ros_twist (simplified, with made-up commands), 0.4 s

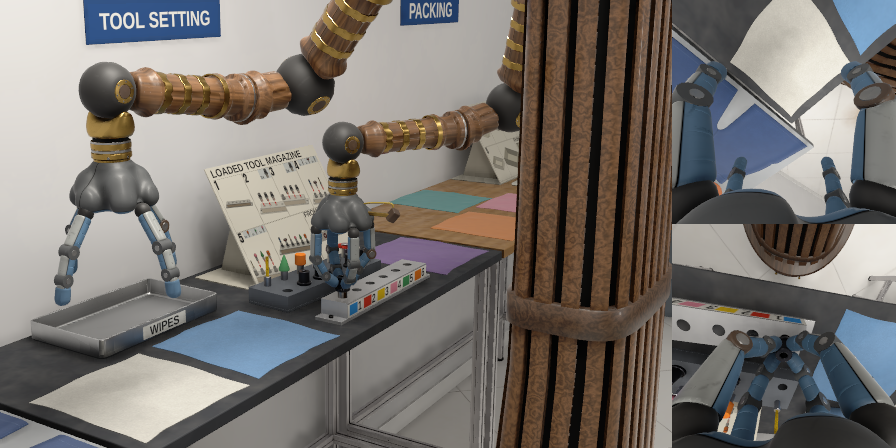R 405 -10 80, 0 0 -100, 58 82 0, 17, tips 0 -18 178, 18 0 177, 0 18 177, -18 -1 178. L 438 569 231, 0 0 -100, 0 -100 0, 195, tips 0 110 179, 110 0 179, 0 -110 179, -110 0 179. Base. Camera -584 1523 648, 53 -81 -24, -84 -55 0

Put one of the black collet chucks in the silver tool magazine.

right_twist: {linear: {x: 0.000, y: 0.000, z: -0.026}, angular: {x: 0.00, y: 0.00, z: 0.00}}
right_gripper: {position: 0.002}
right_thumb: {thumb_x: 0.000, thumb_y: 0.000, thumb_z: 0.000}
right_index: {index_x: 0.000, index_y: 0.000, index_z: 0.000}
right_middle: {middle_x: 0.000, middle_y: 0.000, middle_z: 0.000}
right_ring: {ring_x: 0.000, ring_y: 0.000, ring_z: 0.000}
left_twist: {linear: {x: 0.000, y: 0.000, z: 0.000}, angular: {x: 0.00, y: 0.00, z: 0.00}}
left_gripper: {position: 0.195}
left_thumb: {thumb_x: 0.000, thumb_y: 0.000, thumb_z: 0.000}
left_index: {index_x: 0.000, index_y: 0.000, index_z: 0.000}
left_middle: {middle_x: 0.000, middle_y: 0.000, middle_z: 0.000}
left_ring: {ring_x: 0.000, ring_y: 0.000, ring_z: 0.000}
cmd_vel: {linear: {x: 0.000, y: 0.000}, angular: {z: 0.000}}
